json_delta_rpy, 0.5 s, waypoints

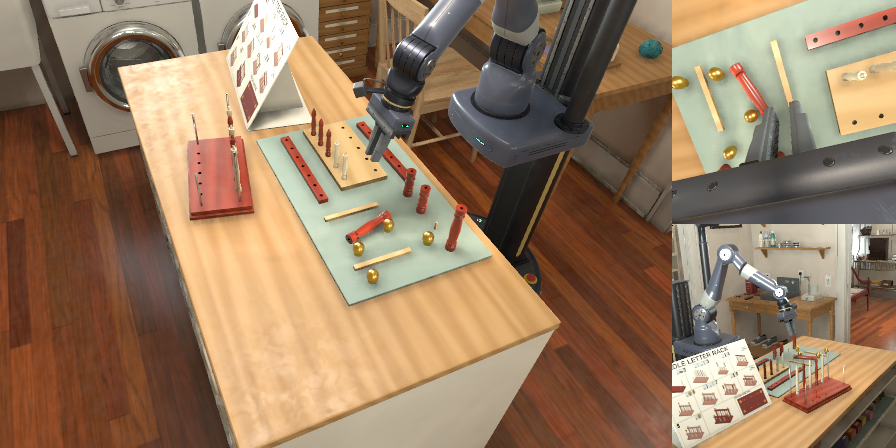R 545 162 176, 30 -1 -95, 0 -100 1, 15. Base. Camera 1029 966 891, -32 -63 -71, -91 41 4

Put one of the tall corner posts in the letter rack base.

{"arm": {"position": {"x": 48.5, "y": 61.8, "z": -72.0}, "rotation": {"roll": -0.2, "pitch": 30.1, "yaw": 11.6}, "grip": 0.33}}
